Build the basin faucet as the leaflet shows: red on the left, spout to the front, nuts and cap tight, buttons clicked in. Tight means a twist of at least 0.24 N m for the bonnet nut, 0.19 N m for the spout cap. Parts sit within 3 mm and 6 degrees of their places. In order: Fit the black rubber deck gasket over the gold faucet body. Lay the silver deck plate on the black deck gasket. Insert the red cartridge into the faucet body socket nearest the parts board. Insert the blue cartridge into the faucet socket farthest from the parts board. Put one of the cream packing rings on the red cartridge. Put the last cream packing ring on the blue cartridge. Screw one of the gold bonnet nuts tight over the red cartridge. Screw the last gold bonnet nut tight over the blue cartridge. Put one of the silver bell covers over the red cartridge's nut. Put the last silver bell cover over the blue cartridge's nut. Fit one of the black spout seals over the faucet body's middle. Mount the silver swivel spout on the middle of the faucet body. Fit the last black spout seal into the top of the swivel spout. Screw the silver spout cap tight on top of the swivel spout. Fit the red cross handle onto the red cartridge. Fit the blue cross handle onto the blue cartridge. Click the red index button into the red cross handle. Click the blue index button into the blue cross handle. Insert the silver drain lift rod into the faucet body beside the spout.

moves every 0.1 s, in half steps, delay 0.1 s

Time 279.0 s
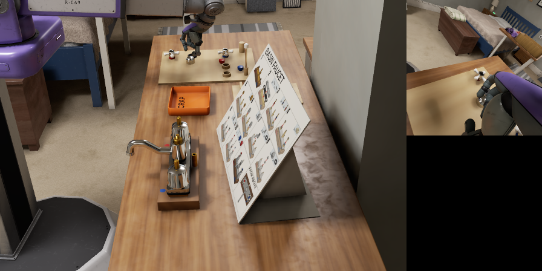C532 R480685688491599487446506584023t516519606i516578605m506536587r492532578l482532571e477631664

R503514612504458505500
R501520606504460505500
R499532592504466505500
R500540565504476505500
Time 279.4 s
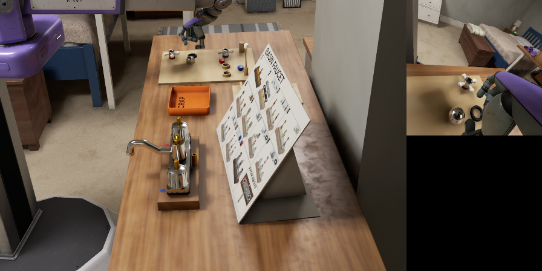C532 R480689710491598486424502565023t516519606i516578605m506536587r492532578l482532571e485635690

R499540534503486503500
R499528511
R499514502
hold
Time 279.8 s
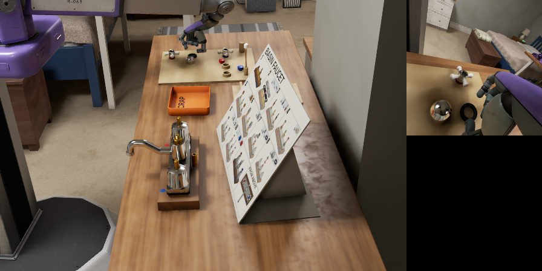C532 R481697717490598486418500558023t516519606i516578605m506536587r492532578l482532571e488643701

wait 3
R497498497
R498498494
hold
hold
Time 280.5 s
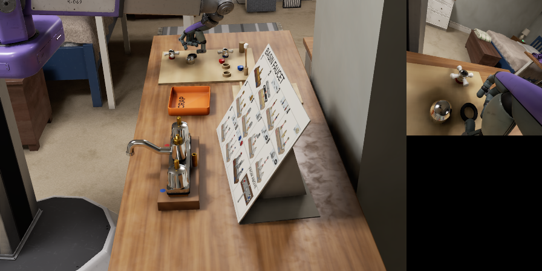C532 R480697717490599486418500558023t516519606i516578605m506536587r492532578l482532571e488643701

hold
R498510501
R498524501
R498530501
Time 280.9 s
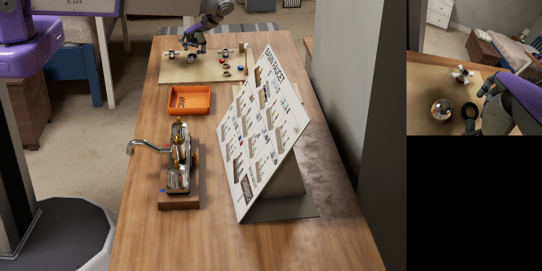C532 R480698717490598486418500558023t516519606i516578605m506536587r492532578l482532571e488644701

R498524499
R498514499
hold
hold
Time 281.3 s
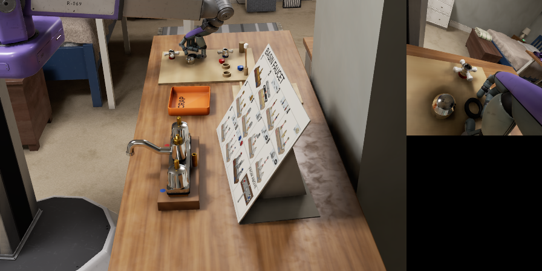C532 R481702717490599486418500558023t516519606i516578605m506536587r492532578l482532571e488648701

Rt501503499i500496500
R498506499500502500500t501504499i500495500
Rt501504499i501495500
R498504499501498502500t501505499i501495500
hold
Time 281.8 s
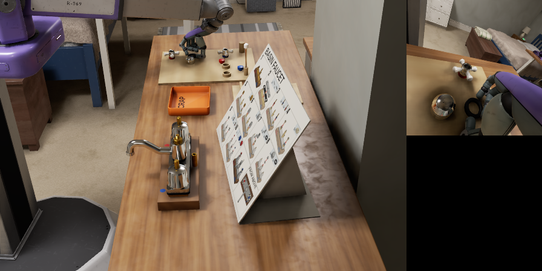C532 R480702717490599486419501559019t517522605i517574605m506536587r492532578l482532571e488648701

Ri500496500
Rt499499500i499500500
Rt500501500i500497500m500499499r500499498l501500499
Rt500503499i501496499m500498496r500499496l501499496
Rm500498496l502499496
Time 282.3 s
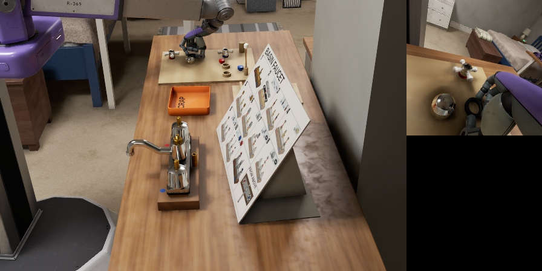C532 R480702717490598486418500557015t517524604i517571605m506536586r492531578l482532570e488648701

Rt500504499i501496499m500498496r500499496l502499496
Rm500498496r500499496l501499496
R499496498m500499496r500499496l501499496
R499488498m501499496r500499496l501500497
R499482498t500503500m501499496r500499496l501500498
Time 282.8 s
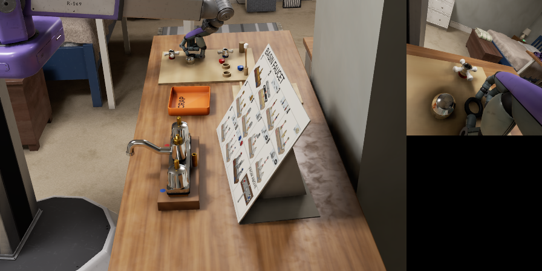C532 R480702717490598486418500558012t517525604i518571604m506533580r492530572l483530563e488648701

R497480497t500502500i500498500m500500497r500499496l500501499
R497482497r499500497l500501500
R498482499t500502499m500501501r499500499l500501502
Ri500497499
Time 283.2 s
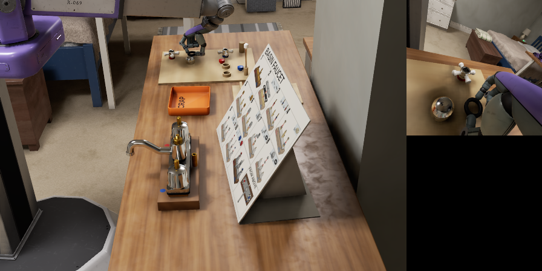C532 R480699717490598486418500557012t517525604i518571605m507533576r492529569l483531561e488645701

hold
R499498498
hold
hold
R498474486499506498500
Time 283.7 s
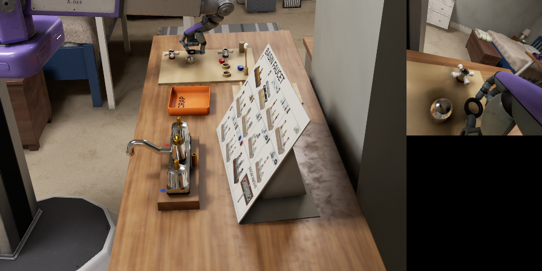C532 R480698717490598486418500558013t517525604i517571605m507533577r492529570l483531562e488644701

R497452468501512498500
R496448435501522496500
R497460407501532496500
R497470393502538493500
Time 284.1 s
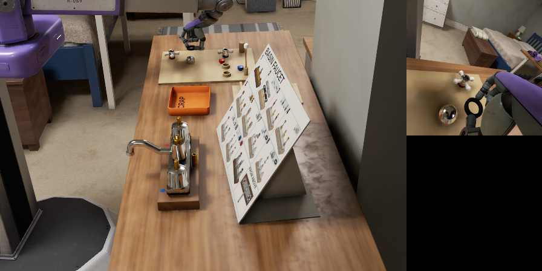C532 R480691711490599487423501564013t517525604i517571605m507533577r492529570l483531562e486638693

R496478389502538493500t500503499i500496499r500500499
R495482387501538496500
R496484389501538496500t500504499m500500499r500500498l501500500
R496484391503538495500i501495499m500500498r500500497l501500499
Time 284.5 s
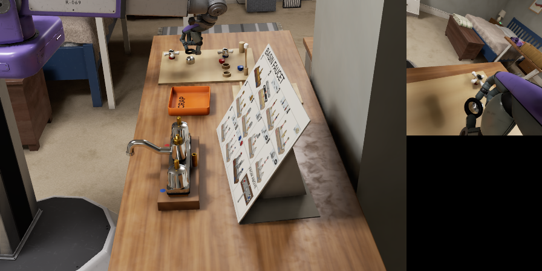C532 R480687689491599491443502582013t517525604i517571605m507533577r492529570l483531562e479633667

R496484389501538496500m500499497r500500496
R495482387501540496500i501495498m500499497l501500499
R496482389501540496500r500500496l501500499
R496482389501538498500
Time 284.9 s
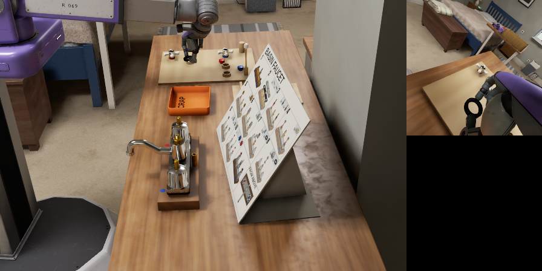C532 R479684667492600495468502595012t517525604i517570605m507533574r492529568l483531560e471630643

R496484391501538498500
R496484391501538498500
R496484389501538498500
R496484389501538498500
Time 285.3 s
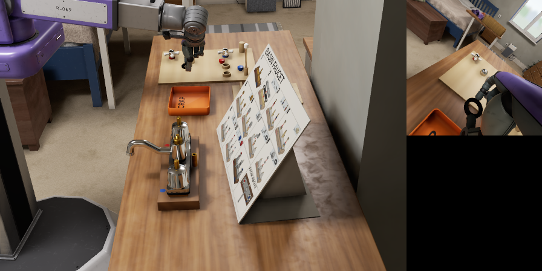C532 R479680645493600499495501600012t517525604i517570605m507532573r492529566l483531559e463627621

R496484391501540498500
R496484391502540499500
R497484388502538499500
R497484388502538499500
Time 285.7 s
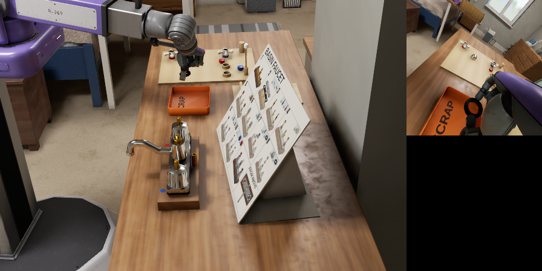C532 R478677624495600503522498597012t517525604i517570605m507532573r492529566l483531559e455625602

R498484390502538499500
R496484391502540501500
R496484391502540501500
R496484391502538501500
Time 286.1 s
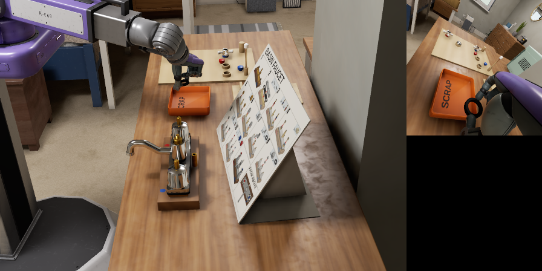C532 R478674601496600507548496588012t517525604i517570605m507532573r492529566l483531559e448623583

R496484391502538501500
R498484390503538503500
R498484390503540503500
R498484390503538503500
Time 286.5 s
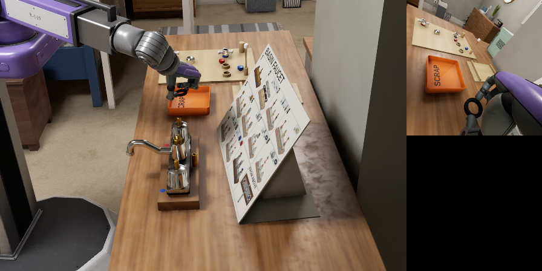C532 R477671579497599511570494571012t517525605i517570605m507532573r492529566l483531559e442621566

R499484392503538503500
R498484390503538503500
R497486393503540503500
R498484390504540505500
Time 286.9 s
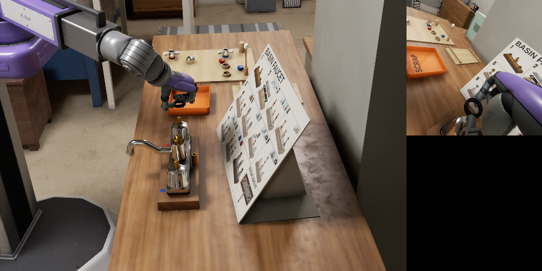C532 R477668557498599515586494550012t517525604i517570605m507532573r492529566l483531559e437619550

R497488395504538505500
R498506405502534506500
R499528421501528504500
R499540452501516502500
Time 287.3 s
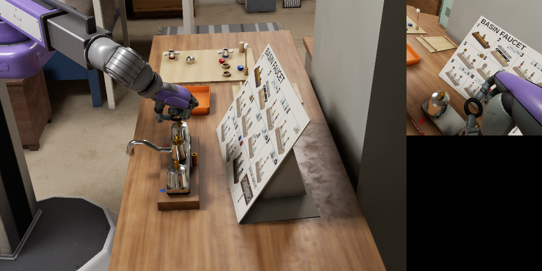C532 R476667536499598519597496525012t517525604i517570605m507532573r492529566l483531559e434618535

R501540483
R500526500498502501500
Ri500497499r500500499l501500501
Rt500503499i500498500m500501502r500500501l500500503
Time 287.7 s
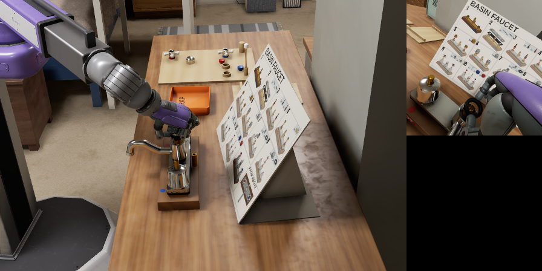C532 R476674530499598519598497518012t517525604i517570605m507532573r492529566l483531559e434624531

Rm500501503r499500502l500500504
Rm500501504
Rr500500501l501501503
hold
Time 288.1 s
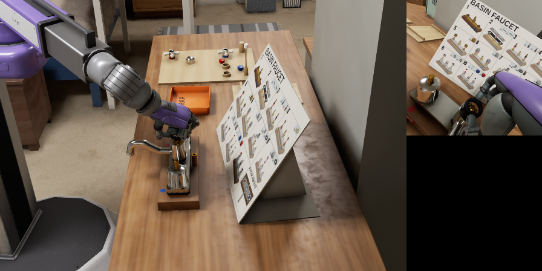C532 R476674530499598519598497518013t517525604i517571606m507533577r492529569l482531562e434624531

R499498504
hold
hold
R500500500
hold
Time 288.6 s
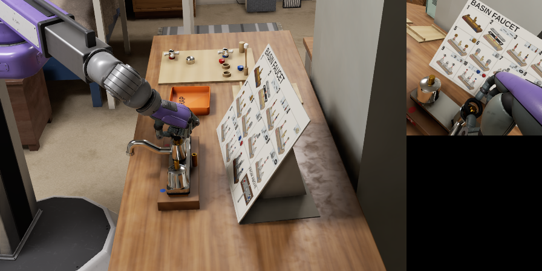C532 R476674531499598519598497518013t517525604i517571606m507534578r492529570l483531562e434624532

hold
R498502501499500498500
R498506501
R498510501501500498500
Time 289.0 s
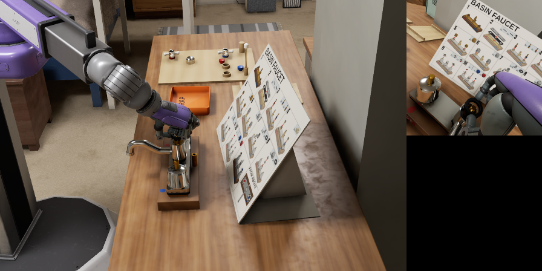C532 R476675530500598519598497518013t517525604i517571606m507534578r492529570l483531562e434624532

R500510500
R500510500
R498508501
R498504501
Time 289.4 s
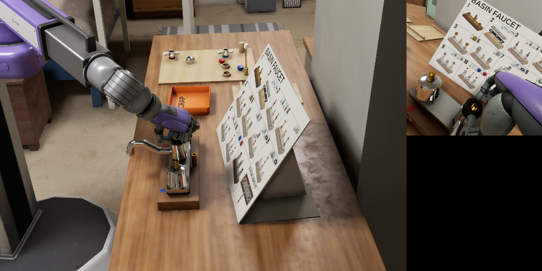C532 R477677530501598519598496518013t517525604i517571606m507534578r492529570l483531562e433627531

hold
hold
R498502501
R498506501
hold
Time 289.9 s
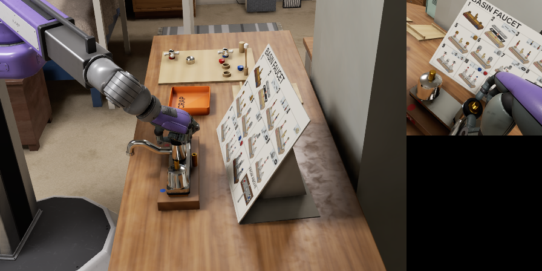C532 R476678530501598519598496518013t517525604i517571606m507534578r492529570l483531562e433628531

Ri501496498r499500500
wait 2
Rt500501500i500498500r500500499
R501500502498502501500t500501500i500500501l500500499
Rt500499500i500501500l500500499
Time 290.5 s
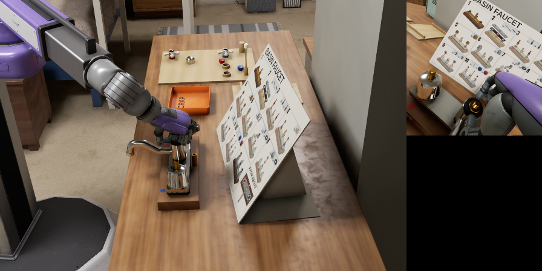C532 R476678530501598519598496517013t517525604i517571605m507534578r492530571l483531563e433628531

R500500500500500500500i500501500l501500500
Rt500498500i500501500l501500501
R498496501i500502500
R499482502t499495502i499505500r500500501l500500501
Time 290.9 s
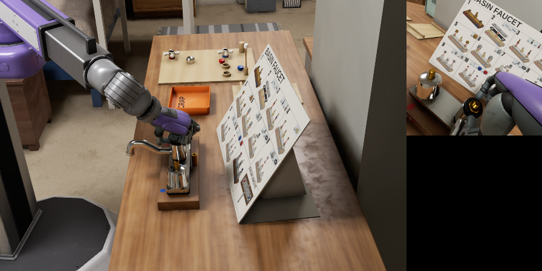C532 R476679530500598519598496517015t517523604i517572606m507534578r492530570l483531562e433628531

R499466502m500501505r500501503l500500502
R500460500m499502507r500500504
R498466501m499502507r500500504l500500502
R498480501r499501504l500501506
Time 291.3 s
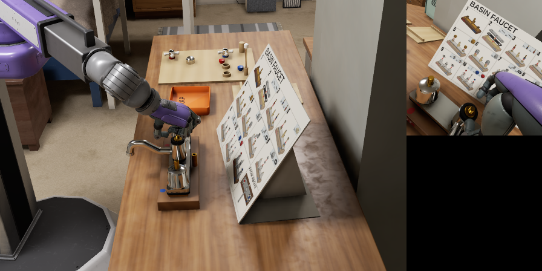C532 R476673530500598519598496517022t516518606i516577606m506535583r492530574l483531564e433624532

Rm500501502r499501503l500501506
hold
Rm500501501
Rl500501502
Ri500501502m500500502
Rt501496505i500507508m499505507
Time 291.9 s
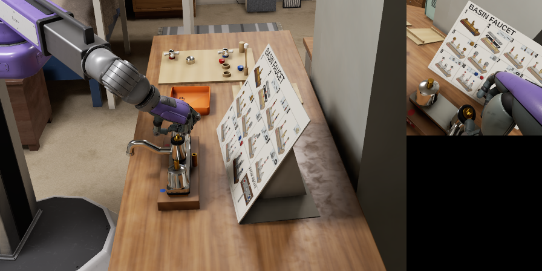C532 R476671530500598519598496517024t516518606i516577606m506536586r491531578l482532570e433622532

Rt502487513i503517513m498521527
Rt499478514i504523510m499552534
Rt496477510i506517505m501560526
Rt499486503i505508501m502540510
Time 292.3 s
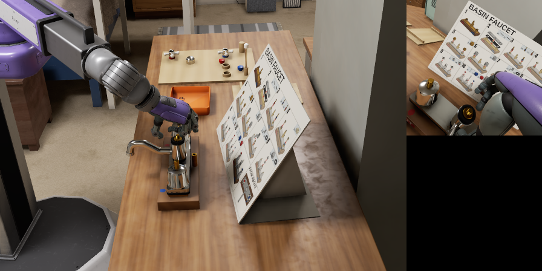C532 R476671530500598519598496517069t517501620i519598619m504572620r491531578l482532570e433622532

Rt501493500i503503500m502522500
Rt500497500
Rm500505499
R501492512499498498500t499505500i501497501m500496500
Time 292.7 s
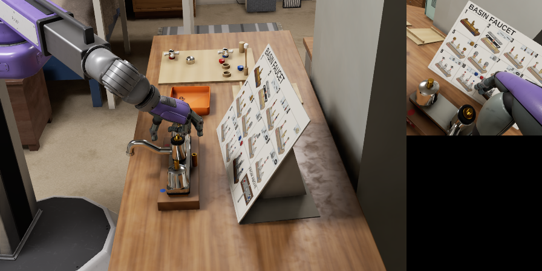C532 R476671530500598519598496517093t516490622i523603619m507604623r491531578l482532570e433622532

R504484530499496498500t500509500i500494502m500492500
R506482559498494499500t500511500i500491503m500489500
R509494589498492499500t500511500i500490503m500489500
R512504609498490499500t500511500i500490502m500489500
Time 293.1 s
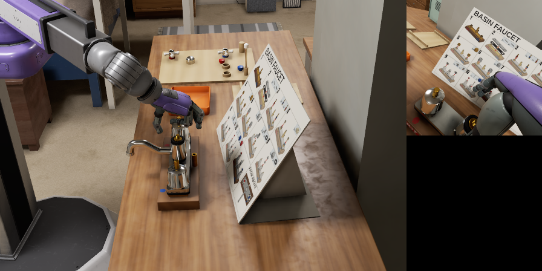C532 R477669538501598518598496520081t515500622i523596621m506595623r491531578l482532570e434620537

R514508617498488499500t500511500i500490501m500489500
R514508615496488499500t500509500i500489501m500489500
R512508615498488499500t500506500i500489500m500495500
R512508615498488499500t500505500i500497500m500495500
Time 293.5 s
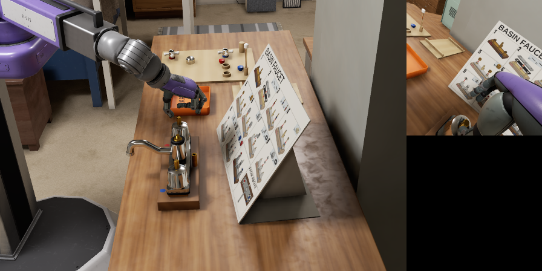C532 R480671561500599515596496528054t515512622i524582623m506581623r491531578l482532570e435621556

R513506613497490497500t500505500m500496500
R514506615497490497500t500499500i500498500
R511508613498490499500t500500499i500497500
R511508613498488499500t500502500
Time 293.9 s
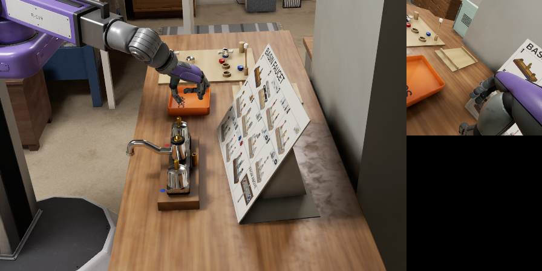C532 R483672584501599512594495535047t515516622i524579623m506577623r491531578l482532570e437622576

R513508613498488499500t500502500m500499500
R514508615499488498500t500507499i500497500m500496499r500500498l501500499
R513508613499488498500t499501500i500499500m500501500r500500499l500500501
R511508613498490499500m500501500
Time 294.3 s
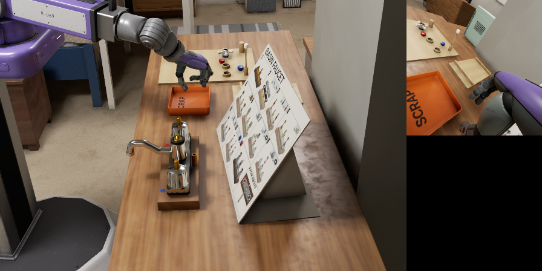C532 R486674607500599510590496543040t515520622i524576623m506574623r491531578l482532569e439623594

R509508614498490499500t500498500m500502500
R507506614498488499500t500499500
R505506613499488498500
R503508613498488499500
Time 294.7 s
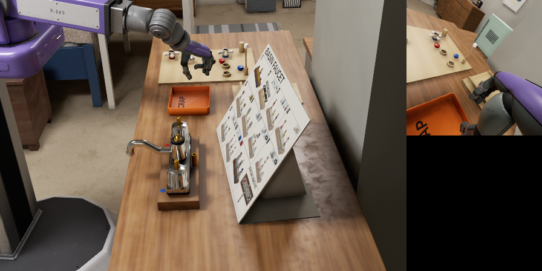C532 R488676630500600507587496550043t515519622i524576623m506576623r491531578l482532570e441624612

R501508612498490499500
R499508613498488499500
R497508613499488498500
R492508612499488498500
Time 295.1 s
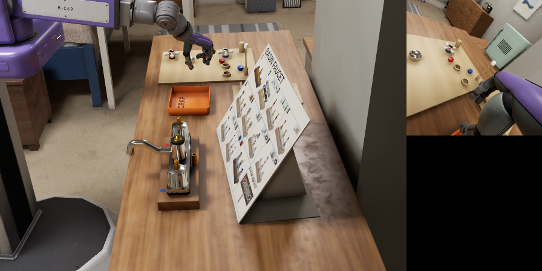C532 R488678653500600505582497557043t515519622i524576623m506576623r491531578l482532570e442625630

R488508612498490499500
R484508611498488499500
R477506610498488501500
R473506611498488501500
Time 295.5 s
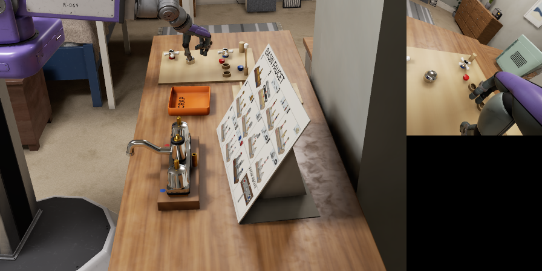C532 R486680676500600502578498563043t515519622i524576623m506576623r491531578l482532570e442627648

R473508610498490499500
R473516601499490498500
R475526588500490500500
R481534564500492500500
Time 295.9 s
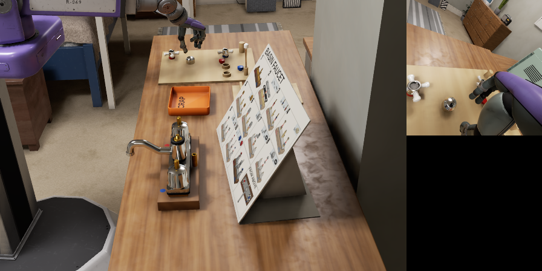C532 R480683698501600500573500568043t515519622i524576623m506576623r491531578l482532570e439628666

R491538534
R495530512
R498514501
hold
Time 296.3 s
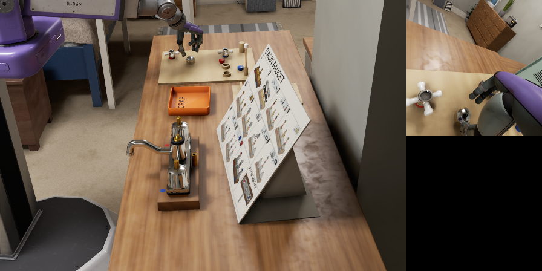C532 R479690705501600500571500570043t515519622i524576623m506576623r491531578l482532570e438634673

hold
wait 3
R499498496
hold
R499498496
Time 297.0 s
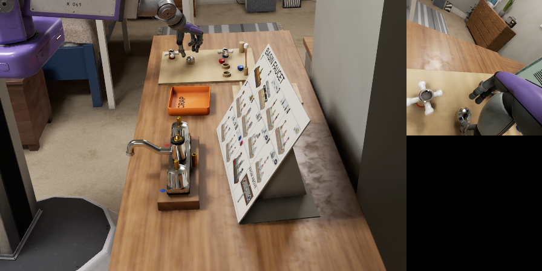C532 R479690704501600500571500570043t515519622i524576623m506576623r491531578l482532570e438634673

hold
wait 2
R499514498
R501530498
R501536498
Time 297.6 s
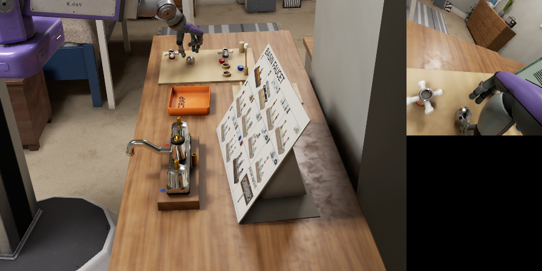C532 R479691704501600500571500570043t515519622i524576623m506576623r491531578l482532570e438635673

R499528498
R498516499
R499504498500500500500
hold
